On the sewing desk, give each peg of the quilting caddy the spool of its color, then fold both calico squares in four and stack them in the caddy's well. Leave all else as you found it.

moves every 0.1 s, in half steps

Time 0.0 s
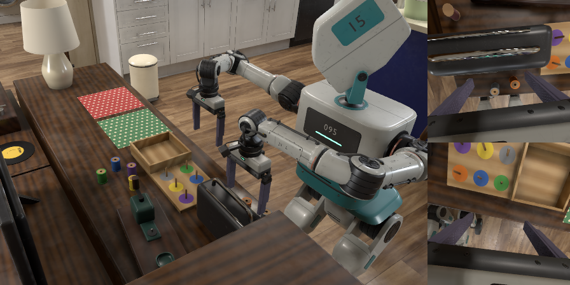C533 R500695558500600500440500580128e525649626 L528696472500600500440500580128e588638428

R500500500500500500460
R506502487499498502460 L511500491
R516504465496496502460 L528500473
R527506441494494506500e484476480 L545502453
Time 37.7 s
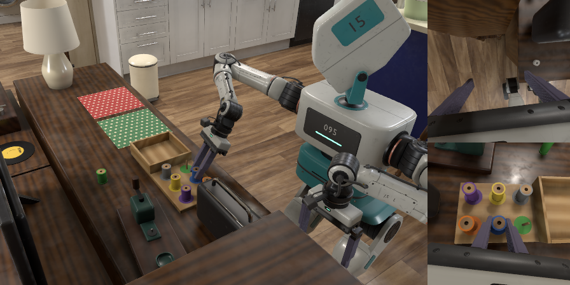C533 R489716527455587479458500591032e515648615 L575698425500600500440500580128e642645396

hold
hold
hold
hold
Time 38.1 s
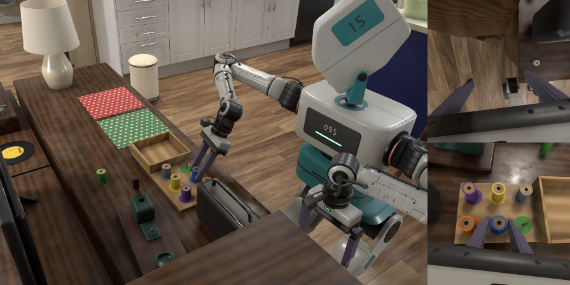C533 R489716527455587479458500591044e515648615 L575698425500600500440500580128e642646396

hold
R500496500
R500472500
R496448499
R469440499499502502500
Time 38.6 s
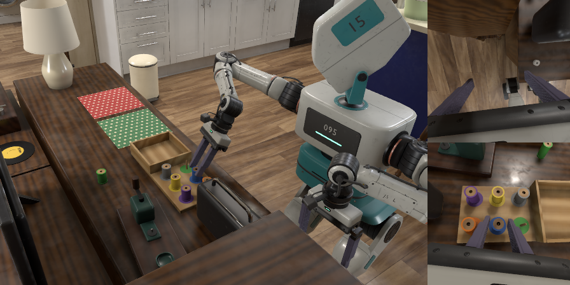C533 R488710527454587479458500591044e516647616 L575698425500600500440500580128e642646396

R441446499498504506500
R412468499498506506500
R396488498498506506500
R387498500498504506500
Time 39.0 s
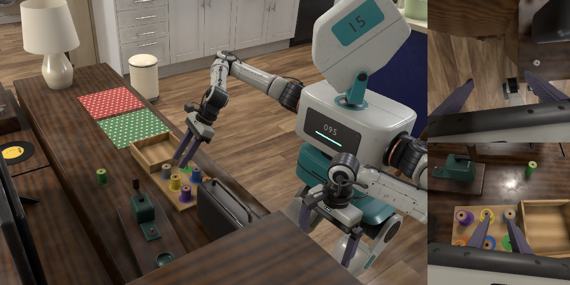C533 R471703527451585480462500592044e515645614 L575698425500600500440500580128e642646396

R386500499497504508500e487492480
R386500499497506508500e485490476
R386500499497506508500e482490469
R386500499497504508500e481492466
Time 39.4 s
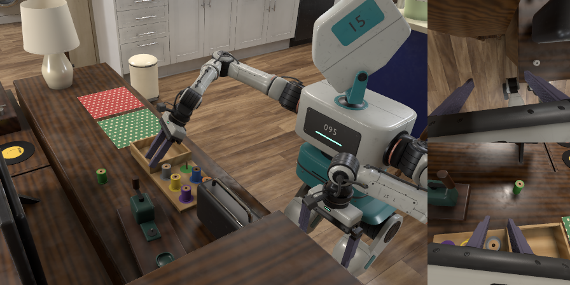C533 R449703527447583480465500594044e512644609 L575698425500600500440500580128e642645396

R386498499497504508500e480490461
R386500499497506508500
R386502499497506508500
R393510499497504508500
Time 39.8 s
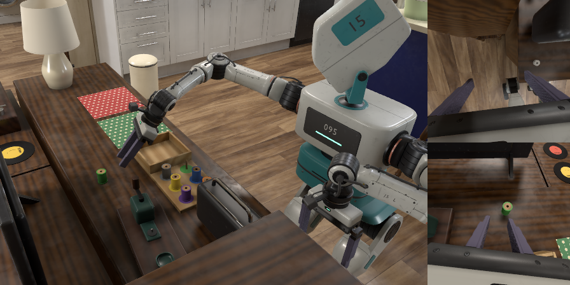C533 R421702527442579481469500595044e507642598 L575698425500600500440500580128e642645396

R405518499497504508500
R426524499498504506500
R448526499499502504500
R471518500499502504500
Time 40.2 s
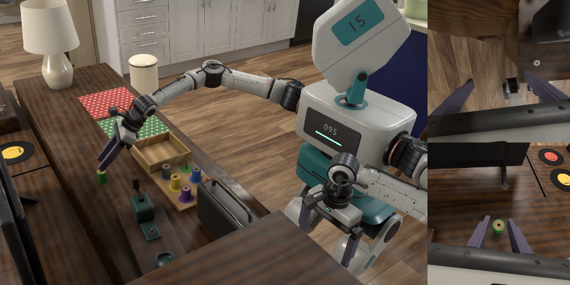C533 R405707527439577481471500596044e502646588 L575698425500600500440500580128e642645396

hold
hold
hold
R500516500500500500512
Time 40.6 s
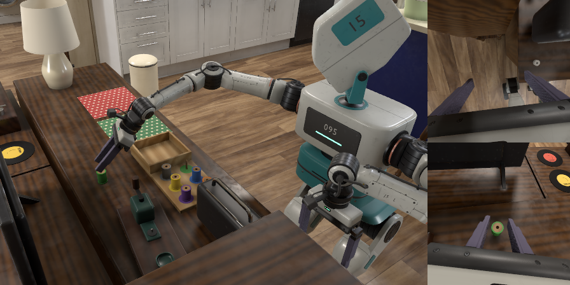C533 R404708527438576482472500596044e502646587 L575698425500600500440500580128e642645396

R500530500
R500542500e497508493
R500544500
R501538498
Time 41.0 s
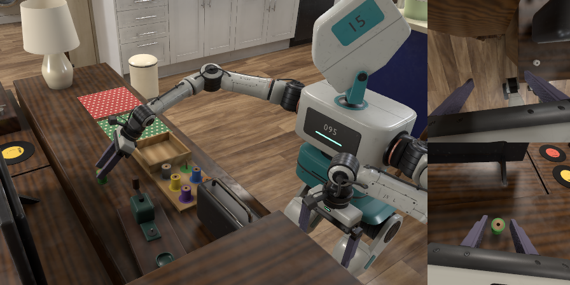C533 R403716527438576482472500596056e502649586 L575698425500600500440500580128e642645396

R501530498
R500516500
hold
hold
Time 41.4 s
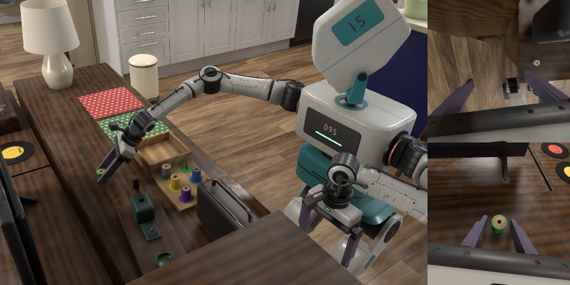C533 R404720527438576482472500596056e501650586 L575698425500600500440500580128e642645396

hold
R500498500500500500471
hold
R500500500
hold
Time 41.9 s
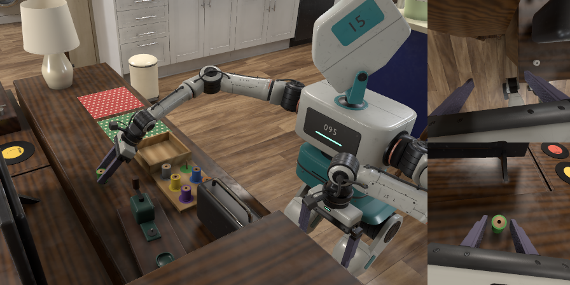C533 R404720527438576482472500596051e501650586 L575698425500600500440500580128e642645396

hold
hold
hold
hold
R500488500
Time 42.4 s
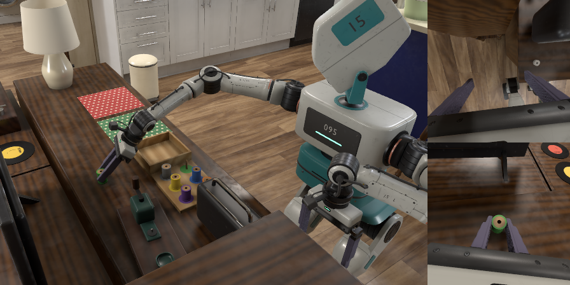C533 R404720527438576482472500596032e501650586 L575698425500600500440500580128e642645396

R500464500
R501436498500498500500
R501414498501496498500
R518414505501494498500e512466525
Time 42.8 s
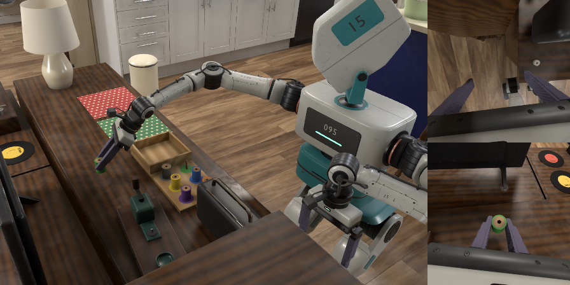C533 R404705526439577480470500595032e502646587 L575698425500600500440500580128e642645396

R548432510500492500500e519468551
R577458514500490500500
R593482518500490500500
R599498520500490500500
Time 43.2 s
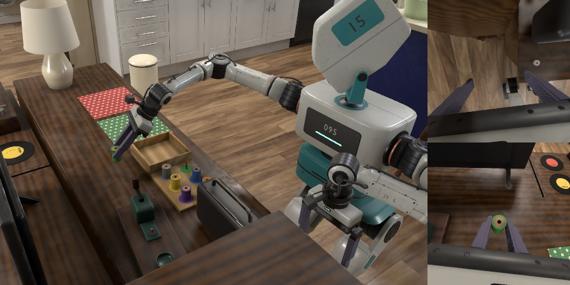C533 R418697529440576477464500593032e508643602 L575698425500600500440500580128e642645396

R602504519501490498500
R604504520499490497500
R604502520499490497500
R602502519501490498500
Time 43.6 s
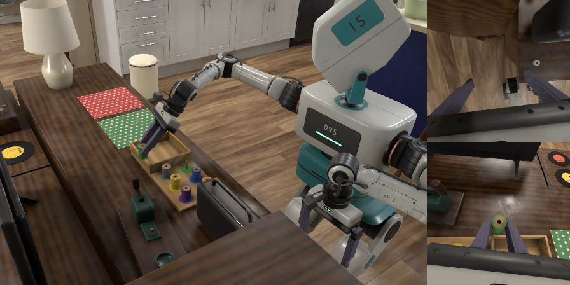C533 R444697534442576472456500590032e517649618 L575698425500600500440500580128e642645396

R602502519501492498500
R602502519499492497500
R602504519501490498500
R593510518501490498500
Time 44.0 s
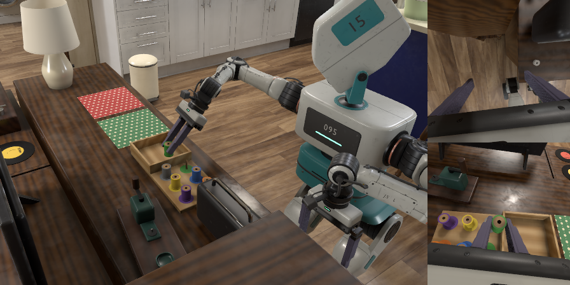C533 R466697538444576468450499587032e527656629 L575698425500600500440500580128e642645396

R580520517501492498500
R563528513499494497500e538538523
R547532509498494499500e532532516
R528522504e522518510
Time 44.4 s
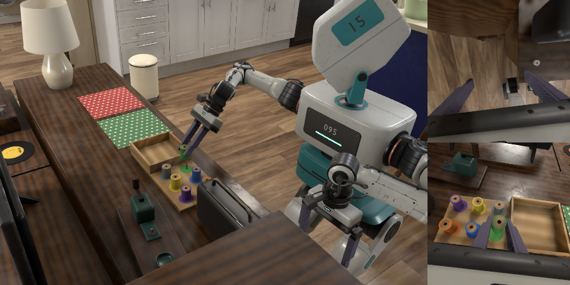C533 R477702541445576465447500585032e536664635 L575698425500600500440500580128e642645396

R513512502501498498500e508506505
R503502499
hold
hold
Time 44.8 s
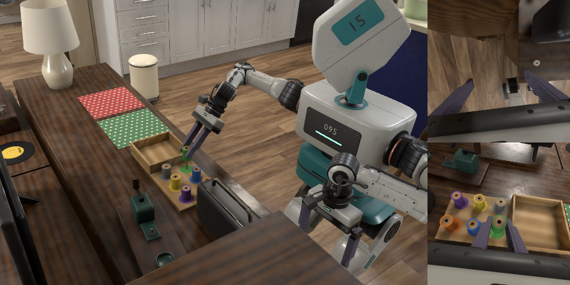C533 R479703541446577465446500584032e537665635 L575698425500600500440500580128e642645396

R499508502
R499516502
R499522502
R500524500
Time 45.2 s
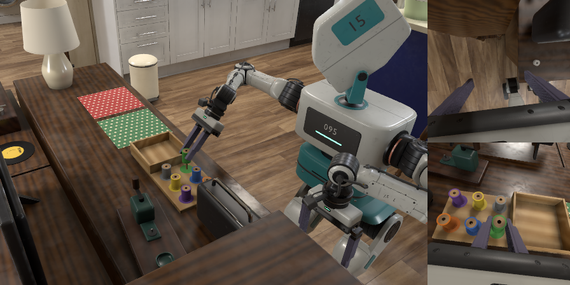C533 R479707541446577465446500584032e538665635 L575698425500600500440500580128e642645396

R500530500
R500536500
R500536500
R500532500
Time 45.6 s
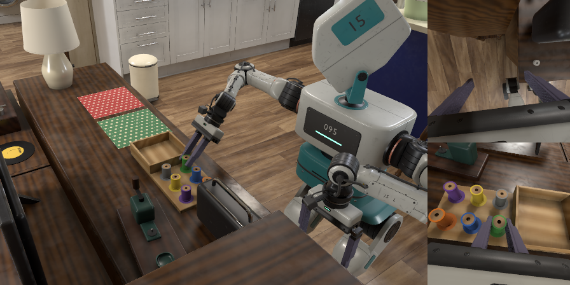C533 R479715541446577465446500584032e538665636 L575698425500600500440500580128e642645396

R500518500
hold
hold
R500502500500500500512
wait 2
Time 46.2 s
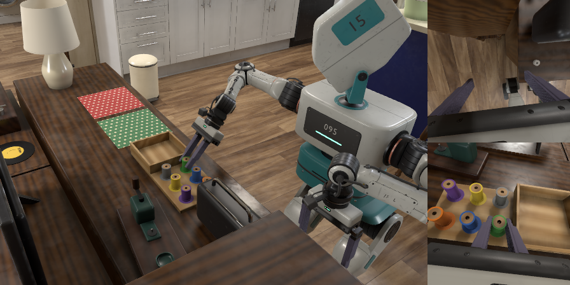C533 R479716541446576465446500584034e539665636 L575698425500600500440500580128e642645396

hold
hold
hold
R500490500
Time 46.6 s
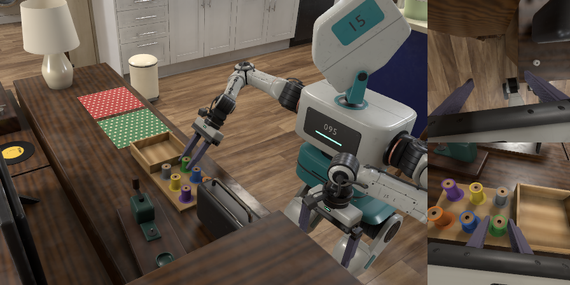C533 R479716541446577465446500584044e538665636 L575698425500600500440500580128e642645396

R500472500
R500450500
R500432500
R500432500
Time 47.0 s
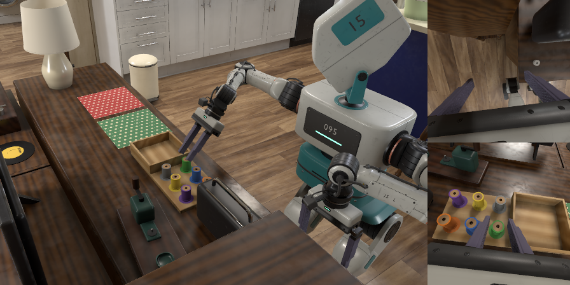C533 R479706541446576465446500584044e538664636 L575698425500600500440500580128e642645396

R500448500e488500492
R498470499
R498488499
hold
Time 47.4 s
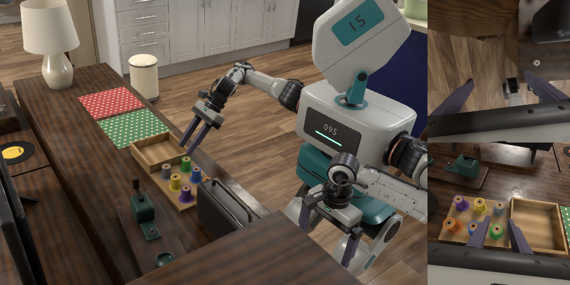C533 R479698541446577465446500584044e536664635 L575698425500600500440500580128e642645396

hold
hold
B500500498
B498500493
B496500486
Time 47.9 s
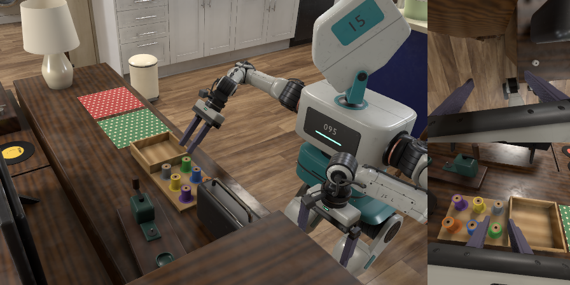C533 R479699543445577466447500585044e537664636 L574698426500600500441500581128e641645396

B493500478
R501500503 B491500470
L499500502 B490500463
B488501456
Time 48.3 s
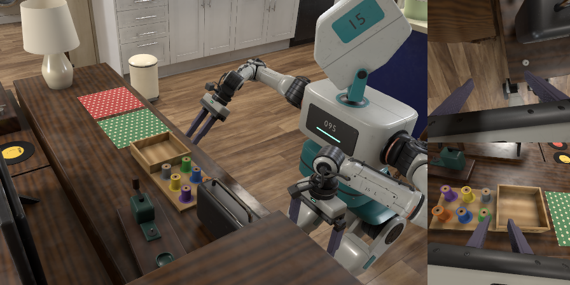C533 R485699560442577471456500590044e550664645 L567698434500600500450500586128e633645397

B486501450
B484501444
B483501439
R501500503 B481501434
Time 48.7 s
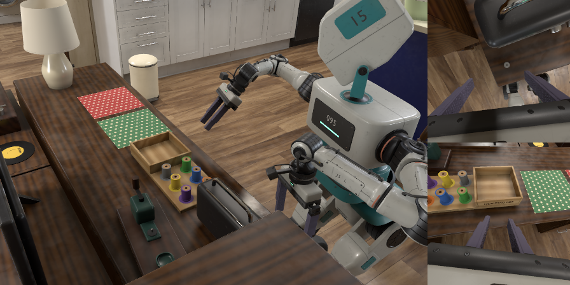C533 R499699587438577482472500596044e576665659 L558698449500600500466500594128e616645401

B480501429
L499500502 B479501425
B478502422
B477502420
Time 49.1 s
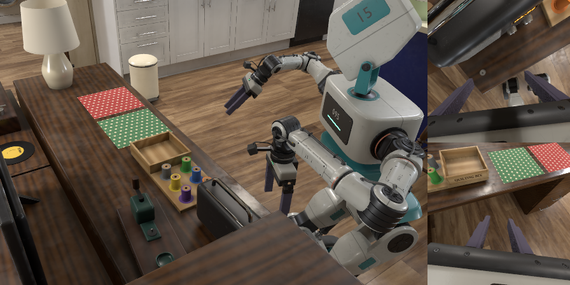C533 R524699619436577497495500600044e615665671 L549698471500600500488500599128e595645410

B477502419
B477502418
B477502417
B477502417
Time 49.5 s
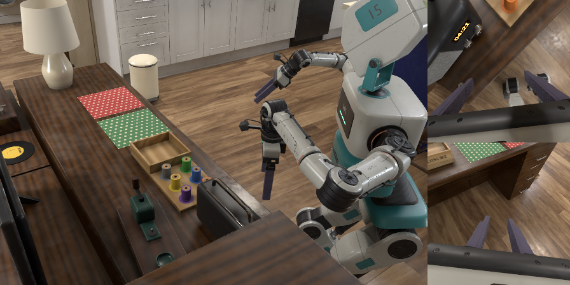C533 R559699646437576513520500598044e660665673 L546698496500600500513500599128e576645426

B477501419
B478501421
B479502423
B480502427
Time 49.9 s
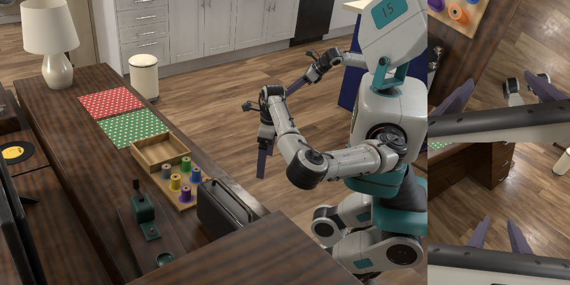C533 R597699663442576527543500590044e702665665 L549698520500600500537500593128e561645445

B480501431
B481501435
B483501440
R498500499 B485501446
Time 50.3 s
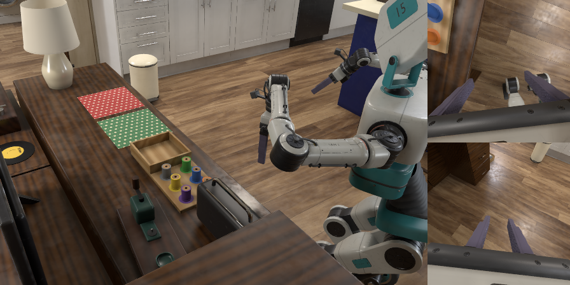C533 R627699669447576537558500582044e735665650 L555698537500600500552500585128e552645463

L498500499 B487500452
B489500459
B490500466
R497500501 B492501472
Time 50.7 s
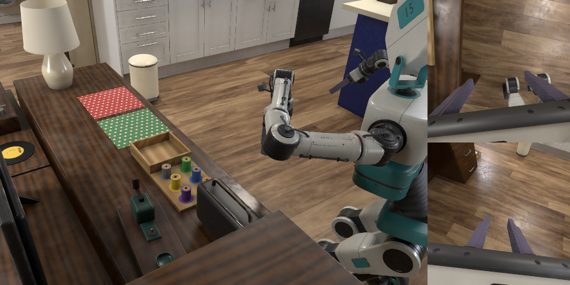C533 R651699670453576544569500573044e754665638 L562698549500600500563500577128e549645476

L501500498 B494500480
B497500488
R498500499 L498500499
L498500499 B502500499
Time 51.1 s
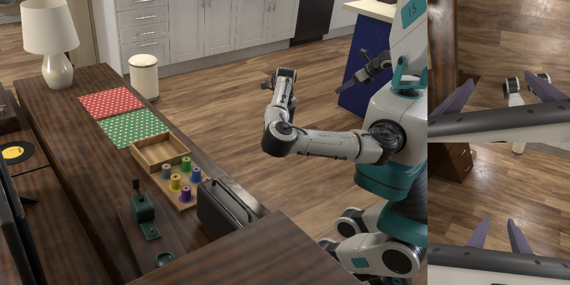C533 R656699670454577546571500570044e760664633 L563698552500600500566500575128e548645480

B507500499
B512500498
B517500497
B522500496
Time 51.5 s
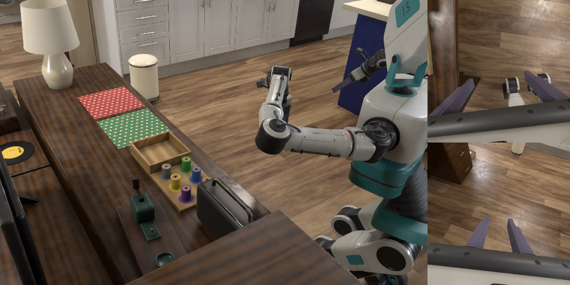C533 R653698674455576546571500570044e757664636 L559698556500600500566500575128e545645483

B527500496
B531500495
B536500494
B540500494
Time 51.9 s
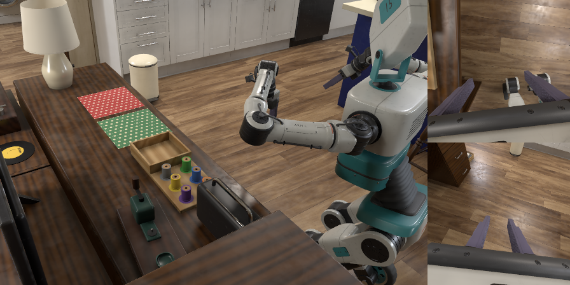C533 R644698684456576547573500569044e748664644 L549698568500600500568500574128e534645494

B544500493
B548499492
B552499492
B555500492
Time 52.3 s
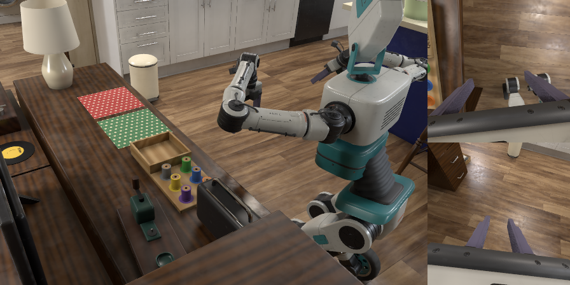C533 R632699699457577548574500567044e736664656 L534698585500600500569500572128e518645511

B558500491
B561499490
B564499490
B566499489
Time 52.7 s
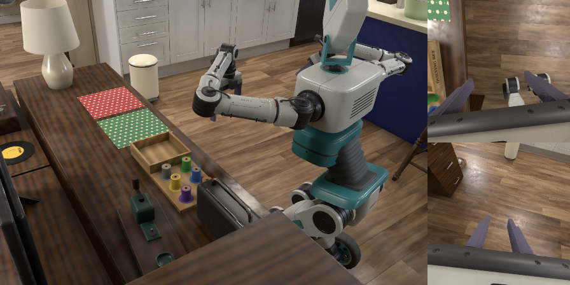C533 R617699718458577549576500565044e719664672 L515698608500600500571500570128e498645534

B568499489
B570500489
B572500489
B573499488
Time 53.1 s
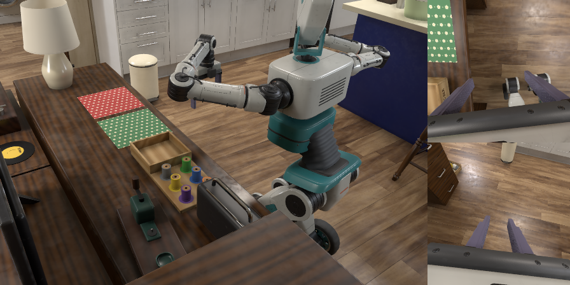C533 R600698741460577550578500562044e702664691 L495698634500600500574500568128e475645560

B574499488
B574499488
B575499489
B574499489
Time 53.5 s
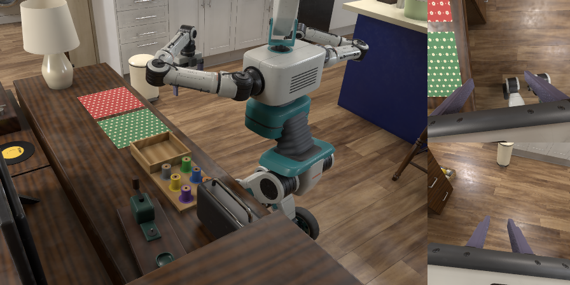C533 R584698766462577552580500559044e683664712 L475698662500600500576500565128e452645589

B574499488
R500500500 B573499488
B571500489
B570500489
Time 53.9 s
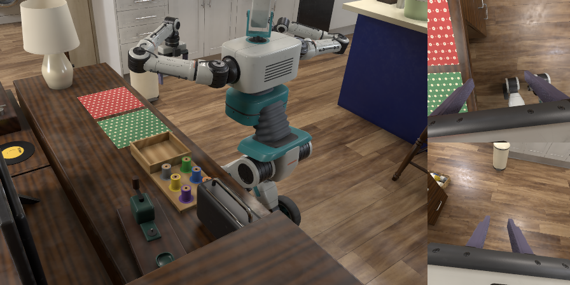C533 R569699790464577553583500556044e666664733 L456698690500600500578500562128e431645619

B568499489
B566499490
B564499490
B561500490
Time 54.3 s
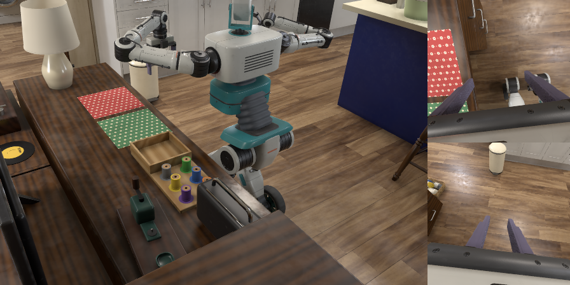C533 R556699813465577554584500554044e651664753 L440698717500600500580500560128e413645646

B558500491
B554500492
B551499492
B547499492
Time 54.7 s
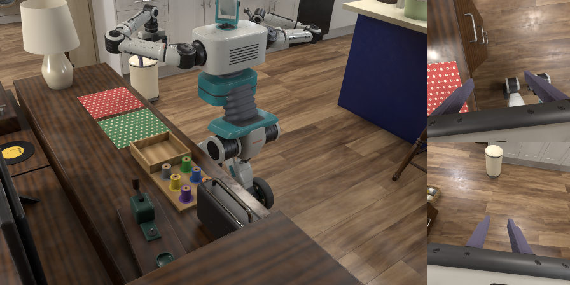C533 R547699829467577555585500552044e639664769 L429698736500600500582500558128e398645669

B544500493
B540500494
B535500494
B530500495
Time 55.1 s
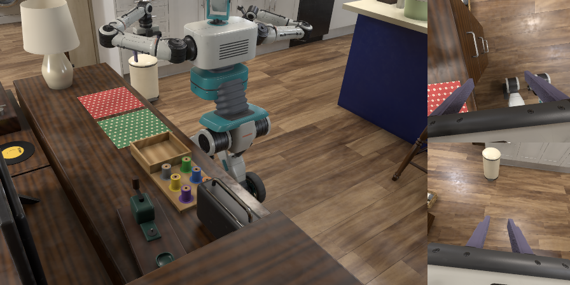C533 R539699845468577556587500550044e631664782 L419698754500600500583500556128e387645687

B526500496
B521500497
B516500497
B511500498
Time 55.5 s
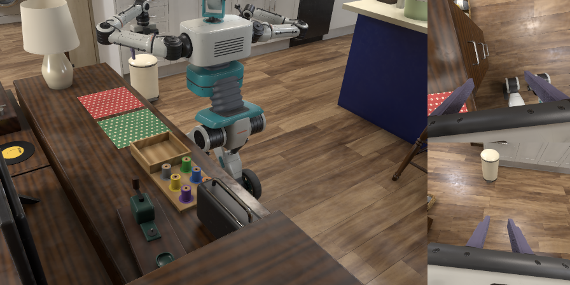C533 R536699852468577556587500549044e626664789 L415698762500600500583500555128e382645696

B506500499
B502500501
B501500505
B501500512
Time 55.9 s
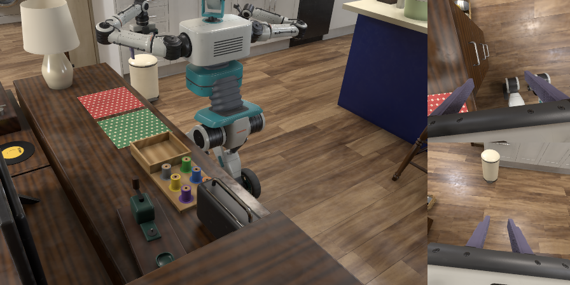C533 R534699853468577556587500550044e625664790 L414698762500600500583500556128e381645697

B502500519
B502500526
R497500501 L498500499 B503500533
B503500539
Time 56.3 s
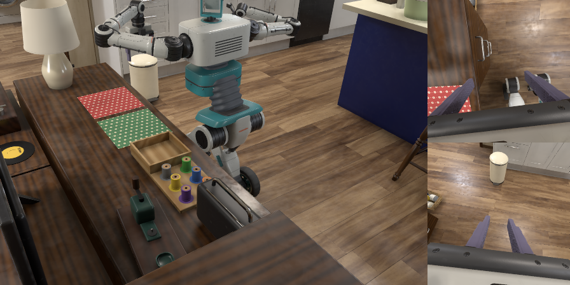C533 R520699855463577553582500557044e618664799 L409698754500600500578500563128e382645687

B504500545
L501500498 B504500551
B505500556
B505500561
